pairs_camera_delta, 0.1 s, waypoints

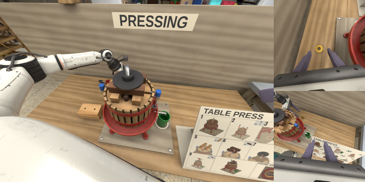R 271 7 169, -1 23 97, 100 -3 2, 38. L -36 -48 659, 50 55 67, 12 72 -68, 70. Base. Camera 528, 0 -68 -73

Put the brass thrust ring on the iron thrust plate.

R: position x=+0 y=+0 z=+0 rotation rx=-0.3 ry=+0.0 rz=+0.2 | L: position x=+0 y=+0 z=+0 rotation rx=+0.4 ry=+0.1 rz=+0.1 | base forward=+0 left=+0 turn_left=+0.0
